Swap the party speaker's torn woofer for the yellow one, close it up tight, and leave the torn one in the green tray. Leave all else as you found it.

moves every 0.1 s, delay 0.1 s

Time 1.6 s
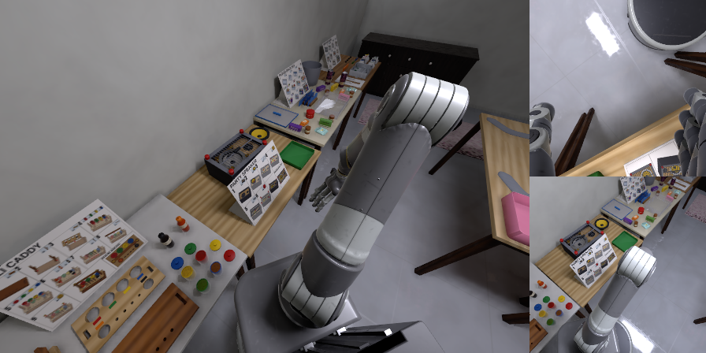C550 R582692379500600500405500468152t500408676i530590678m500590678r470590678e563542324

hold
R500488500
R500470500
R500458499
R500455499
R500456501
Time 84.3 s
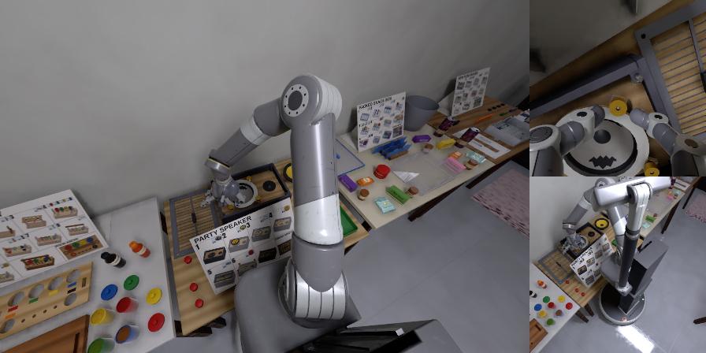C550 R461691371500600499401500512031t500472676i530624657m500526677r470622659e525552345

R500507499e498504503
Re499501501
Rm500501501
hold
Rt500505500m500497501r500502498
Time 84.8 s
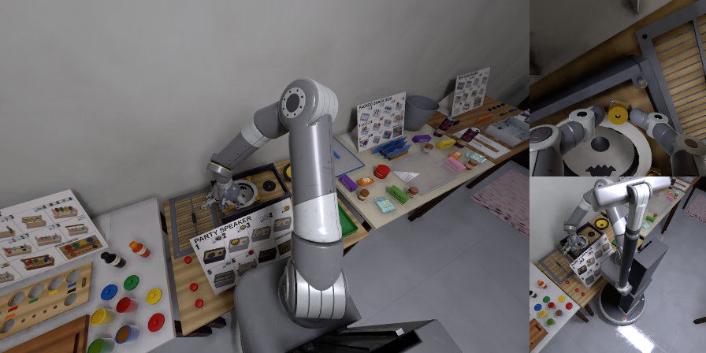C550 R461695371500600499401500511031t500472676i530624657m500526678r470622659e524554347

Rt500506500m500495500
Rt500506500m500494500
Rt500506500m500494500r500503497
R500500501t500506500m500499500
Rt500507497i500499501m500490496r500503497
Rt500519492i500495505m500471487r500500499
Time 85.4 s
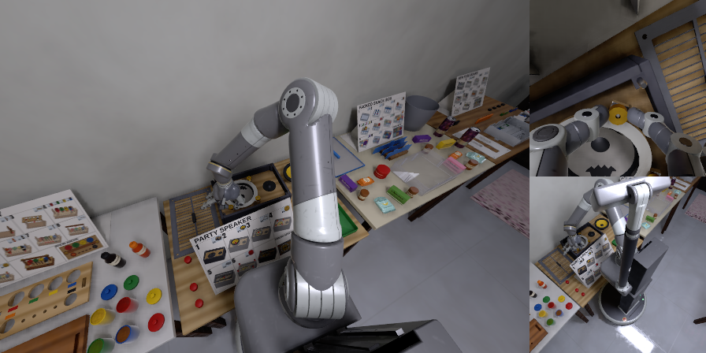C550 R461695371500600499401500511021t500478677i530624657m500522679r470621660e524554347

Rt500529485i500493506m500456475r500497503
Ri500493506r500494505
Rt500531484i500492506m500454472r500494505
Ri500492506r500493505
Ri500492506
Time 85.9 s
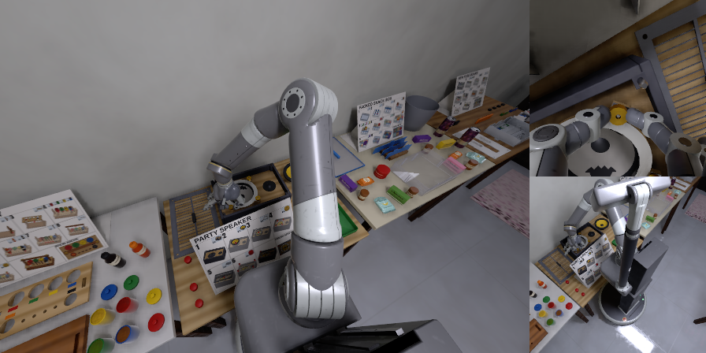C550 R461695371499600499401500511017t500479676i530615665m500520678r470613667e524554347

R499499501501499500500i500492505r500496503
R499499501501493500500i500492505r500495503
R498499501500487500500
R498499501500484500500i500494503r500499501
R499499502501482500500r500497501
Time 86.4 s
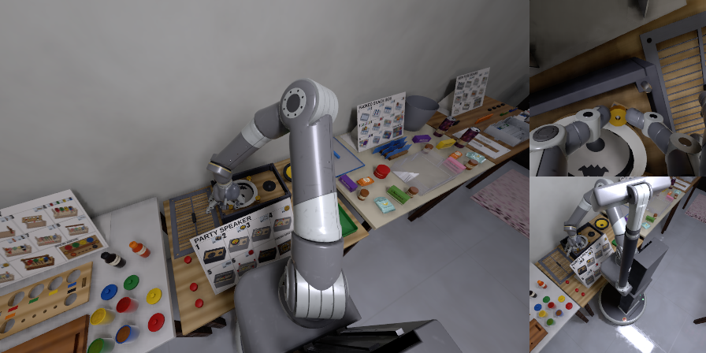C550 R461695371500600499400500499017t500479676i530604672m500519677r470606672e525555348

R499499503501482500500
R499500504501481500500i500496502r500498501
R498500504501481500500i500496502r500495502
R497500506502482500500
R497500506502482500500i500497501m500457474e503505504
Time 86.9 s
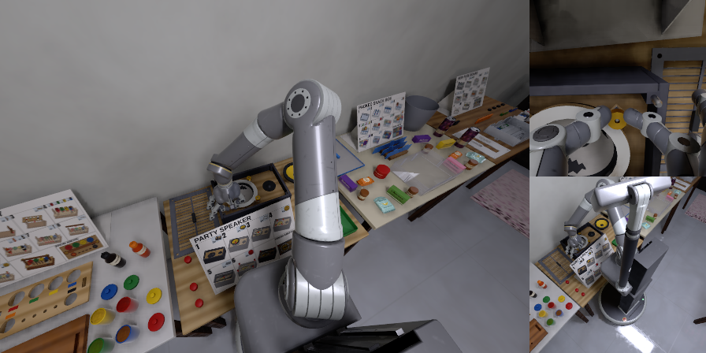C550 R461695370499600498404499470014t500480675i530598675m500517677r470603673e527556349

R496500507501482500500r500495502
R496500507501482500500
R495500507501482501500
R495500507501482501500
R495500507501483501500
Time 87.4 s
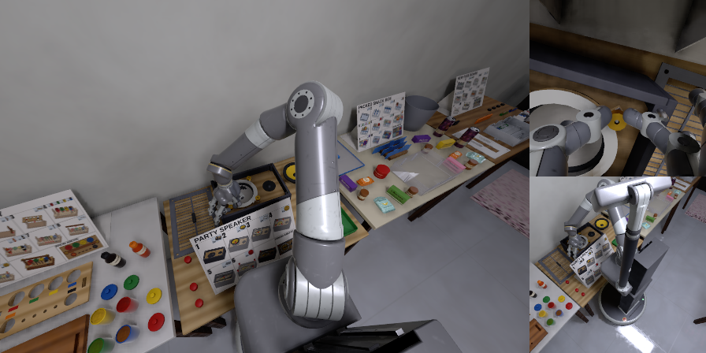C550 R462695370500600499420500440013t500481675i530595676m500517677r470595676e529557350

R495500506501488501500
R495501504502493501500
R494501504
hold
Rt500522490m500465481
Rt500508497m500487495
R494500504t500499500m500501500
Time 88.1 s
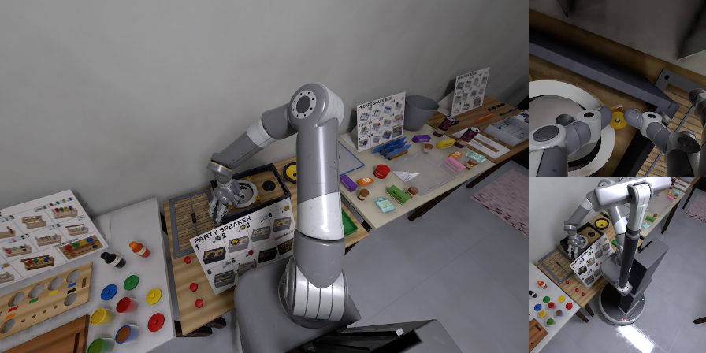C550 R462695370501600497426498433014t500481675i530595676m500518678r470595676e530558351

R494498504t500498500m500502500
R494495504t500497500m500503499
R496486503501500500500t500498499m500502499
R497477506501504500500t500495500i500515492m500504499r500514493
R493481520501513500500i500517491m500504500r500520489
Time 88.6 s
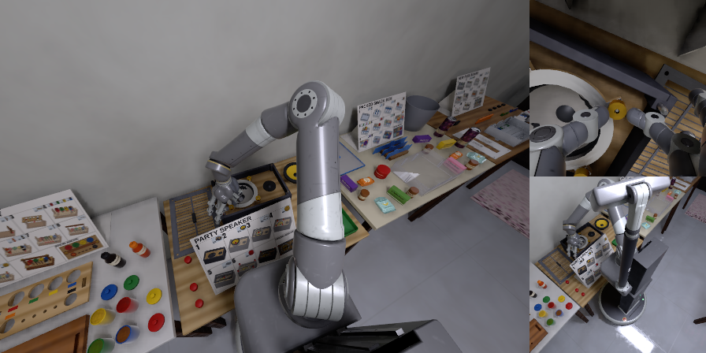C550 R460692372500600499428499431022t500477675i530595676m500522678r470595676e530556349

R488493532500523500500i500516490r500520488
R485501538499527500500t500498501i500516489r500516489e488516513
R484502538500527500500i500513490r500511491e486518513
R486501537500527500500i500509493r500507494
R486501536500526500500i500503497
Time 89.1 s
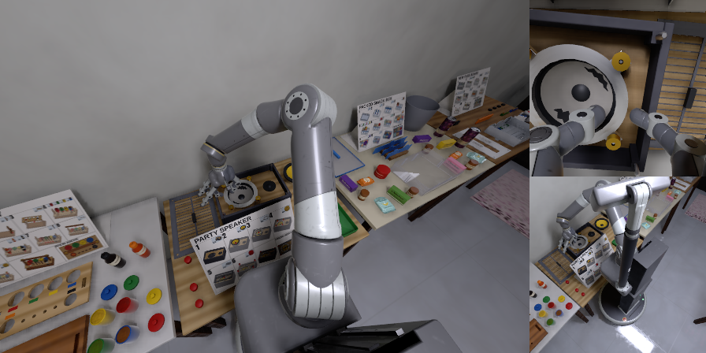C550 R454687388500600499406500465030t500472676i530621660m500525678r470621661e525560352

R487501533501523500500i500504496r500502498
R489501526501518500500i500503497
R494500514501510500500i500504496
hold
hold
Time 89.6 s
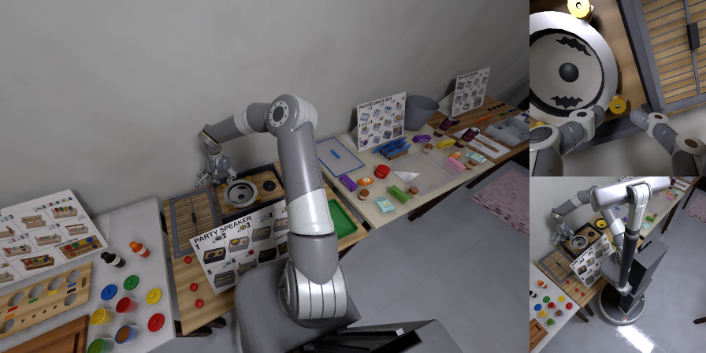C550 R448688403500600499400500502030t500472676i530622660m500525678r470624657e518567356

Ri500503497
R500501500
R500509501
R500516501
R500517501
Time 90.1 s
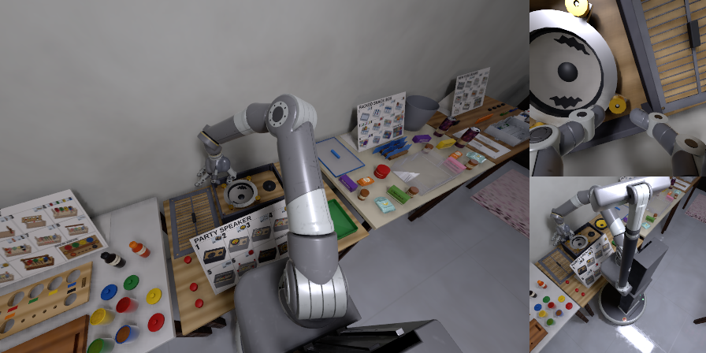C550 R448689404500600500400500502030t500472676i530621660m500525678r470624657e517568357

R501513500i500503497
R501507499501500500500
Rm500501501
Ri500503497
hold
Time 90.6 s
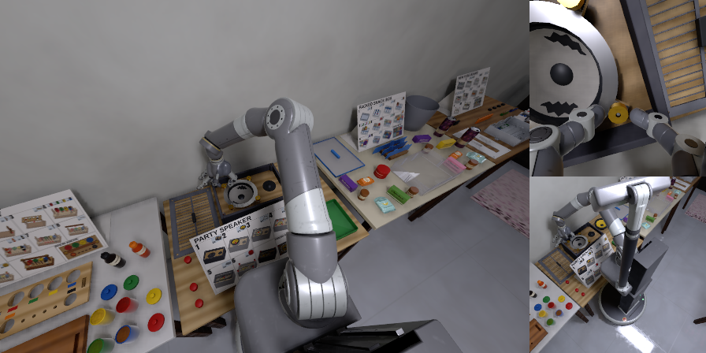C550 R448695404500600500400500502030t500472676i530620661m500526678r470624657e516570358

Rt500504500i500505495m500496500
Rt500505500m500495500
Rt500505500m500495500
Rt500505500m500495500
Rt500505500m500499500
Rt500505498i500505496m500490496r500499501
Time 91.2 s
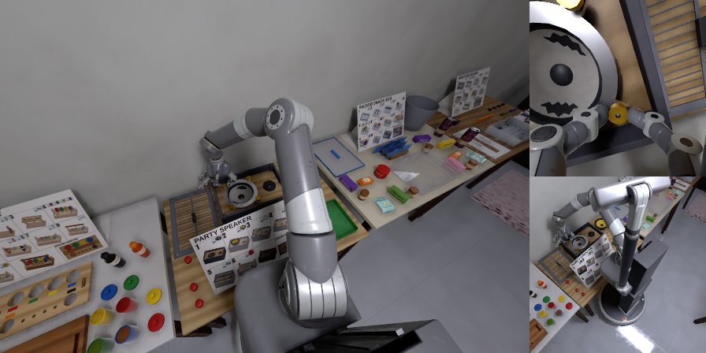C550 R448695404500600500400500502021t500477676i530619662m500522679r470624657e516570358

Rt500517493i500502498m500472487r500495504
Rt500527487i500498502m500457476r500493506
Rt500530484i500493505m500454472r500492506
Rt500530484i500493505m500454472r500492506
Rt500530485i500493505r500492506
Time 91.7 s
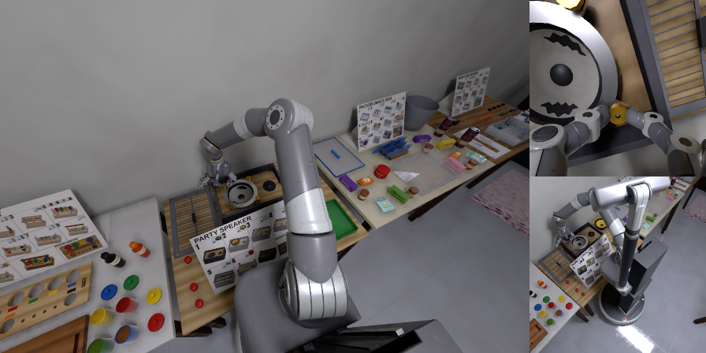C550 R448695403500600500400500502017t500479675i530615665m500519677r470617663e516570358

Ri500492505r500492505
R499499500500499500500i500492505r500492505
R499499500500493500500i500493504r500492505
R498499500500487500500i500493504r500492505
R498499500500484500500i500494503r500492504e505504503
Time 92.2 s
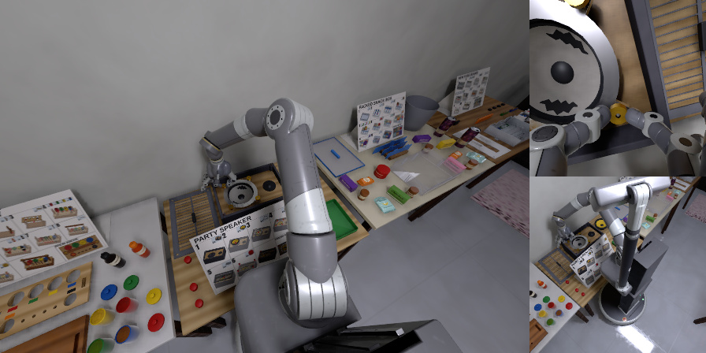C550 R448695403500600500400500495017t500480675i530604672m500520677r470605671e516570358

R499499500500483500500i500495502r500492504
R499499500500482500500
R499500500500482500500i500496502r500496502
R499500500500483500500
R499500499500483500500
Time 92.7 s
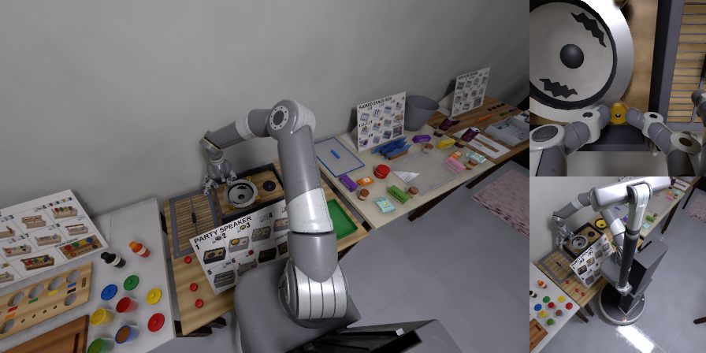C550 R448695404500600500406500465017t500480675i530597675m500519677r470595676e518572359

R499500499500482500500
R499500499500482500500
R499500499500483500500
R499500499500483500500
R499500499500483500500
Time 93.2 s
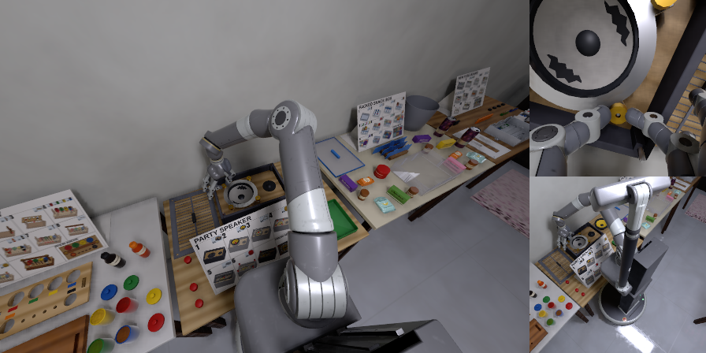C550 R448695404500600500422500437017t500480675i530595676m500519677r470595676e520573360

R499500499500485500500
R499500499500491500500
hold
R499500499500499500500
hold
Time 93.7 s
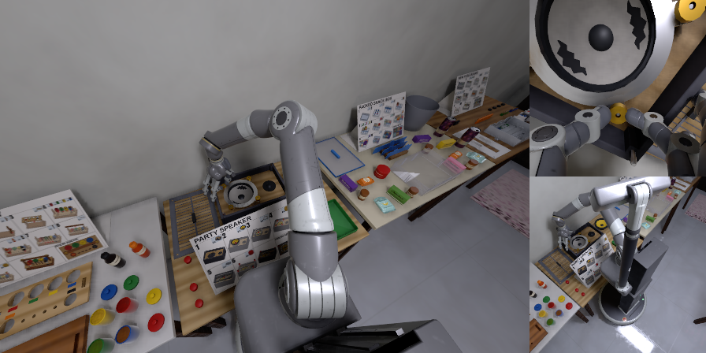C550 R448695404500600500435500424017t500480675i530596676m500519677r470595676e520574360

Rt500523490m500463482
R499499499t500508497m500487495
R499498499t500499500i500499500m500501500
R499497499t500498500i500499500m500502500
R500494500t500498500i500501500m500503500
R502485500t500497500i500501500m500503500e507494498
R507478502500502500500i500504498m500503500r500504498
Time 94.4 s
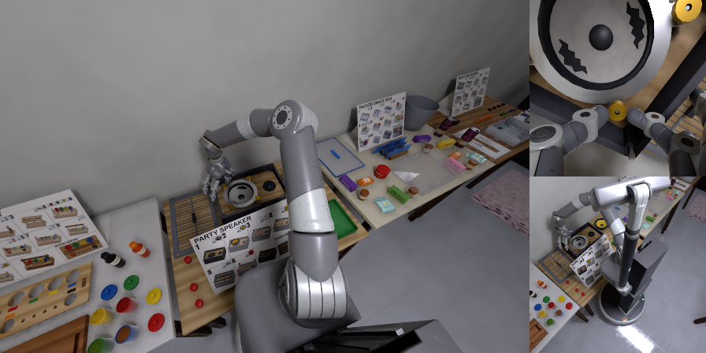C550 R448693403500600500435500424023t500476675i530596676m500522678r470595676e520573360

R521482508500508500500t500497500i500515491m500503500r500515492
R533492513499513500500i500520488r500520488
R540499517499515500500t500498500i500518488r500519488
R541501517500515500500i500513490r500515489
R539502516500514500500i500509493r500510493
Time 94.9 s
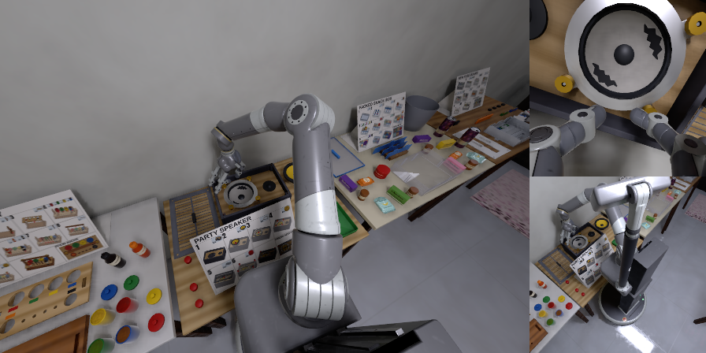C550 R463687409500600500421500438030t500473675i530617664m500526678r470616664e529568357

R536501514500513500500i500506495r500506495
R532501513500512500500e518501498
R526501510500509500500i500501499
R514501506500505500500r500501499
hold
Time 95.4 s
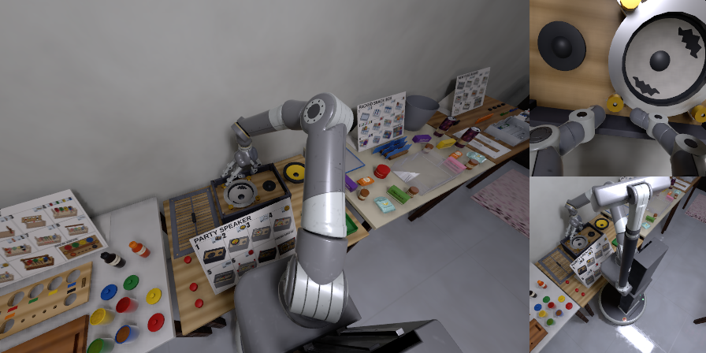C550 R480687416499600500410499456030t500472676i530624657m500526678r470624658e539567356

hold
hold
R501508499500500499500
R501516499
R500518499
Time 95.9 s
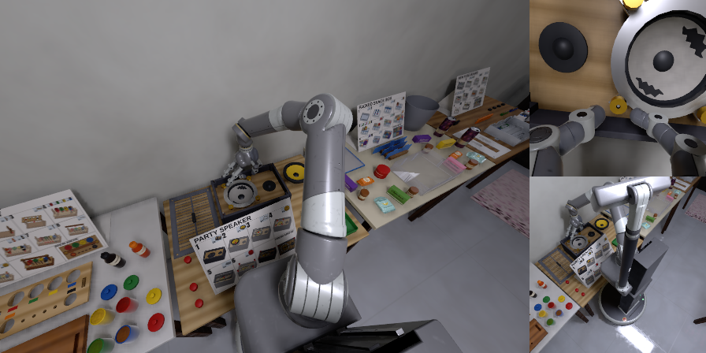C550 R480690416500600500410500457030t500472676i530624657m500526678r470624657e539567356

R500514499
R500507500500500500500
R500502500
hold
hold
Rt500503500m500496500
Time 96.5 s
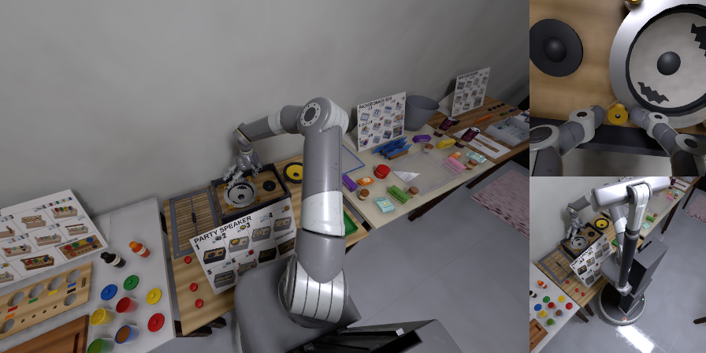C550 R480695416500600500410500457030t500472676i530624657m500526678r470624657e538570358

Rt500504500m500495500
Rt500504500
Rt500504500m500499500
Rt500504500
Rt500510496i500497502m500482493r500497502
Rt500521491i500493506m500464483r500493506
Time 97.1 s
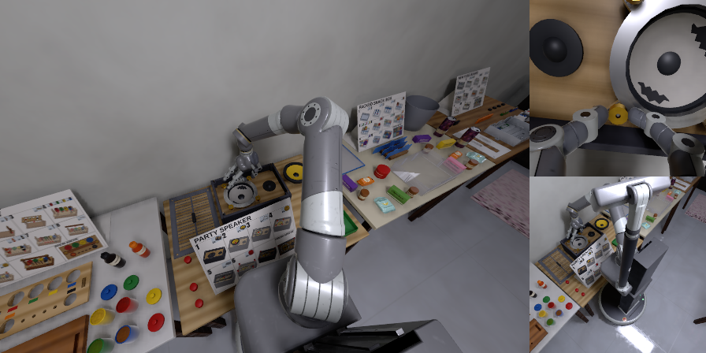C550 R480695416500600500410500457023t500477676i530624657m500523678r470624657e538570358

Rt500530485i500492506m500453472r500492506
Ri500492506m500454473r500492506
Rt500530485i500492506r500492506
Ri500492505r500492505
Ri500492505r500492505
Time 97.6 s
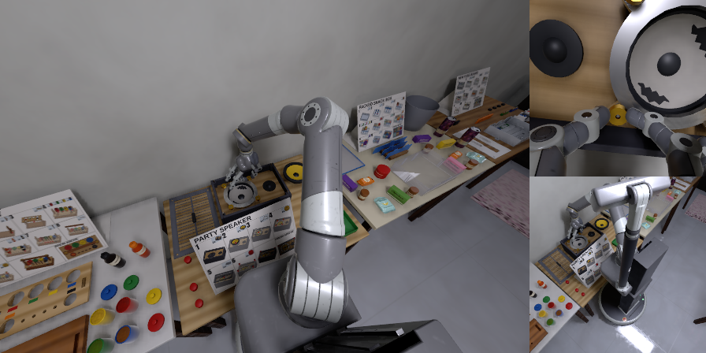C550 R481695416500600500410500457018t500478675i530613666m500520677r470613666e538570358

R500499501500500500500i500492505m500454473r500492505
R499499501500494500500i500492505r500492504
R499499500500487500500i500492505r500492504
R499499500500484500500i500491504r500493504
R499500500500484500500
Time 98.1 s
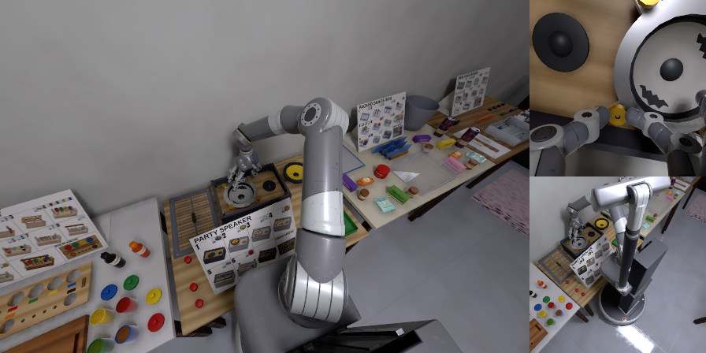C550 R480695416501600500416500445017t500479675i530600674m500519677r470600673e539571358

R499500500500484500500i500496502r500495503
R499501500500484500500
R502505500500484500500t500519491m500465479
R503506501499483500500e507507503
R502506501499483500500t500520490m500464478
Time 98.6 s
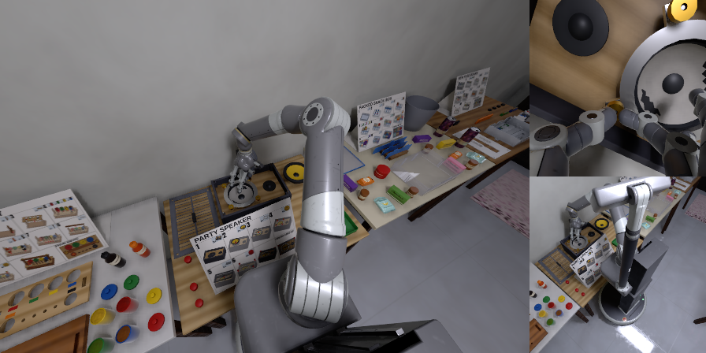C550 R480693416500600501436501423002t500486671i530595676m500511674r470595676e540571358

R502506501499483500500
R502506501500483500500
R502506501500483500500
R502506501500483499500
R502506501500484499500
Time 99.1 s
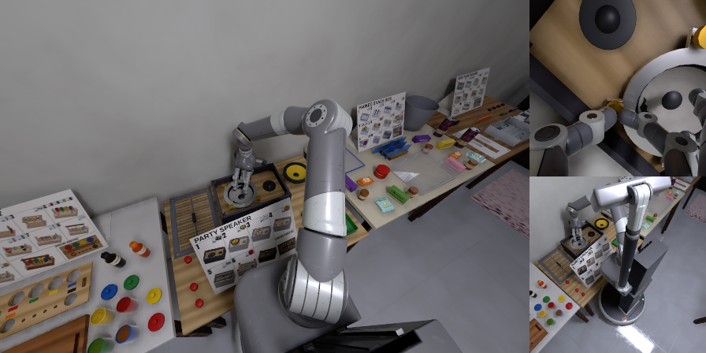C550 R480693416500600500463500407002t500486672i530595676m500512675r470595676e542572359

R502506501500490500500
hold
hold
Rm500464478
R502505502t500513494i500508496m500474486r500508496
R502503502t500498501i500517491m500496498r500519489
